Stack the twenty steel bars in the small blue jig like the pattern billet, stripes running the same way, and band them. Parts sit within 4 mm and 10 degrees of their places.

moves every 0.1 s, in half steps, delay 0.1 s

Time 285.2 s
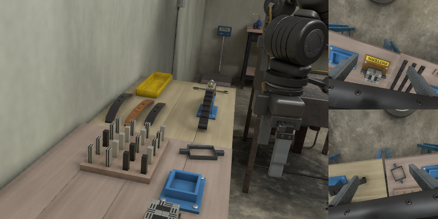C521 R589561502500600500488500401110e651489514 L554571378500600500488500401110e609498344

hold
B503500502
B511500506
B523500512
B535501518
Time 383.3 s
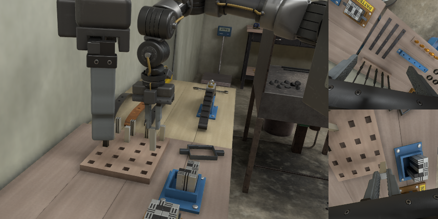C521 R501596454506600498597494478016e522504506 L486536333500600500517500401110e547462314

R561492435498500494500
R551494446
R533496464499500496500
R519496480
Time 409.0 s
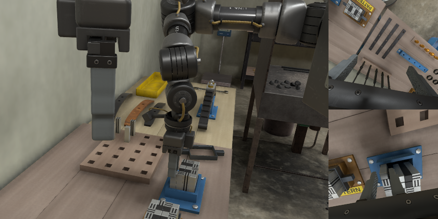C521 R514613428500600499522501598026e511517483 L486536333500600500517500401110e547462314

R489484528e508478527
R475488553
R466492576
R460492593
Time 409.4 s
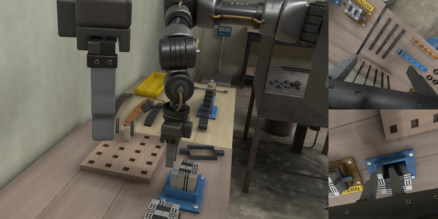C521 R512610434500600499522501598026e513513489 L486536332500600500517500401110e547462314

R458494601
R456494602
R456496602502500501500
R456498600e537492556
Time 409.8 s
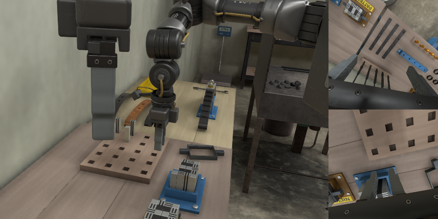C521 R503609454500600499522501598026e521512506 L486536333500600500517500401110e547462314

R458500599e535494550
R456500602e533496543
R454502602e529496537
R456504600
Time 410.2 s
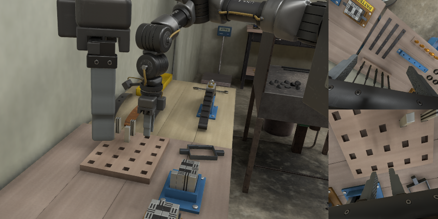C521 R494608475500600500522500598026e528511516 L486536333500600500517500401110e547462314

R456506600
R456506600
R459508597
R464510585502500499500
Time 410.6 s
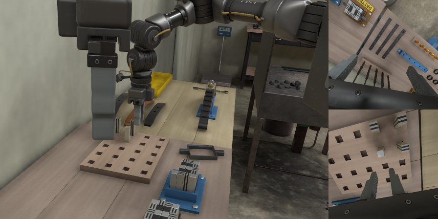C521 R485609496500600499522501598026e532512521 L486536333500600500517500401110e547462314

R472512564
R481514537
R492518515
R499522504
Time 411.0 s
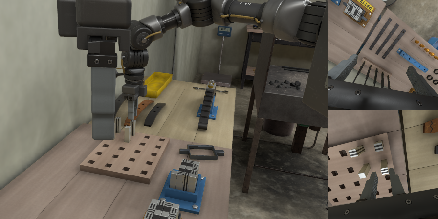C521 R479612509501600500522500598026e531514521 L486536333500600500517500401110e547462314

R500520500
hold
hold
hold
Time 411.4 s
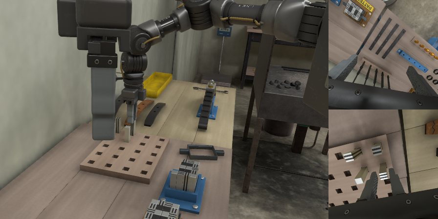C521 R478616510500600500522500598026e531516520 L486536333500600500517500401110e547462314

hold
R502500499
R502500499500500500487
hold
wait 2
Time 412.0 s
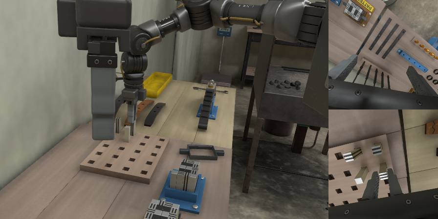C521 R478616510500600500522500598016e531516520 L486536333500600500517500401110e547462314

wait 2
R500494500500500500496
R500486500
R500472500
R502458499e506472507
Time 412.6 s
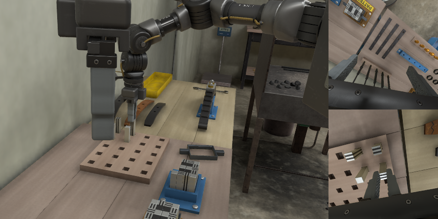C521 R478614510500600500522500598016e531515520 L486536333500600500517500401110e547462314

R503452495e505466505
R505458488e505472505
R513466471498500501500
R522472446
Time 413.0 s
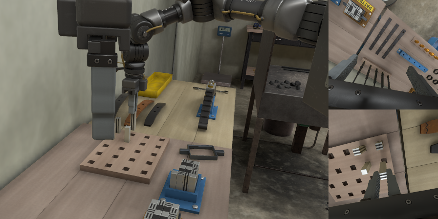C521 R479606508500600500522500598016e532510521 L486536333500600500517500401110e547462314

R532472422496500501500
R542474405
R546476398496500499500
R545478396496500499500
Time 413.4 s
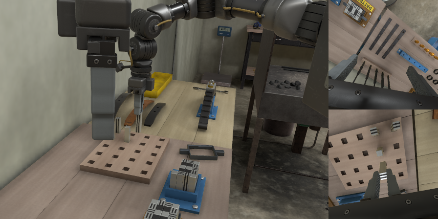C521 R486601492499600498522502598016e534507523 L486536333500600500517500401110e547462314

R544482398496500499500
R545484396496500499500e478490475
R543486396496500499500e471488465
R543486396496500501500e470486461
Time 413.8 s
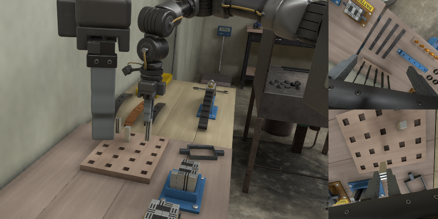C521 R496597468499600495522505597016e529505517 L486536333500600500517500401110e547462314

R545488396496500501500
R546490398496500499500
R543492403496500499500
R538496414496500501500
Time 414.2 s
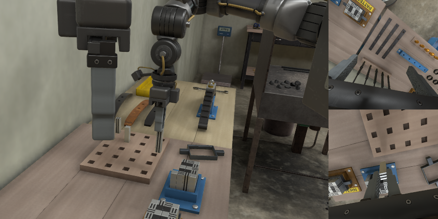C521 R505595447499600493522507597016e522504507 L486536333500600500517500401110e547462315

R529496434496500501500
R518496460
R507496481
hold
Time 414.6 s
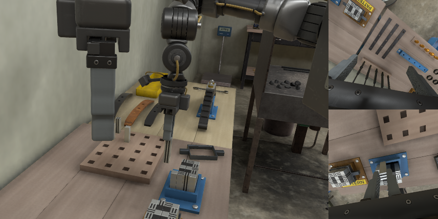C521 R509594437498600491522509597016e518504500 L486536333500600500517500401110e547462315

hold
hold
hold
R517512495
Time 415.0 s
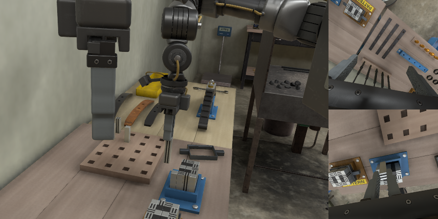C521 R509594437498600491522509597016e518504500 L486536333500600500517500401110e547462315

R535526490498500501500
R535540486e491524482
R522546483
R511550487
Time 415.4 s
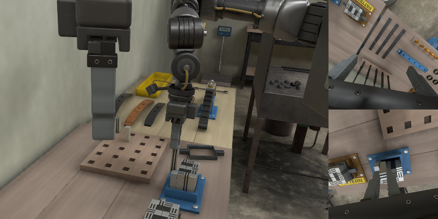C521 R515602435498600490522510597016e516509497 L486536333500600500517500401110e547462315

R505552495
R502544499
R500538500
R502526499
